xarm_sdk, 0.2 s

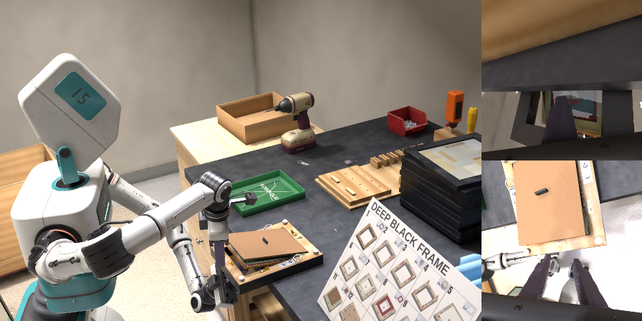R 448 -169 1001, -4 31 -95, -4 -95 -30, 43. L 529 -131 942, 57 -33 75, -4 90 43, 0. Base. Camera 456 -1387 1872, 5 89 -45, 99 -10 -8
right.set_servo_cartesian([448.2, -168.6, 1000.9, -162.3, 2.6, -1.4])
right.set_gripper_position(285)
left.set_servo_cartesian([529.3, -131.2, 941.7, 29.9, 30.2, 18.8])
left.set_gripper_position(0)
base.move(0.0, 0.0, 0.0)

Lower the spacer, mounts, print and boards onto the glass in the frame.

right.set_servo_cartesian([442.8, -165.7, 995.2, -168.4, 0.9, 5.4])
left.set_servo_cartesian([529.0, -131.3, 942.7, 29.8, 30.1, 18.8])
left.set_gripper_position(2)
base.move(0.1, 0.0, 0.0)
